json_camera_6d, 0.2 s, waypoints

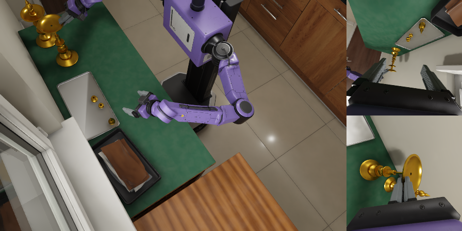R -540 -458 1324, -81 44 37, -49 -18 -85, 7. L -174 -60 1195, -70 -21 68, -57 74 -37, 93. Base. Camera 1335, 7 -41 -91
{"right": {"position": [-0.540, -0.458, 1.324], "rotation": [0.310, 0.877, -0.368, -0.492, -0.183, -0.851], "gripper": 0.007}, "left": {"position": [-0.174, -0.060, 1.195], "rotation": [0.423, 0.644, 0.638, -0.570, 0.736, -0.365], "gripper": 0.093}, "base": [0.000, 0.000, 0.000]}

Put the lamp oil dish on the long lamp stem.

{"right": {"position": [-0.539, -0.455, 1.333], "rotation": [0.310, 0.877, -0.368, -0.483, -0.188, -0.855], "gripper": 0.000}, "left": {"position": [-0.174, -0.060, 1.195], "rotation": [0.427, 0.651, 0.627, -0.574, 0.731, -0.368], "gripper": 0.093}, "base": [0.000, 0.000, 0.000]}
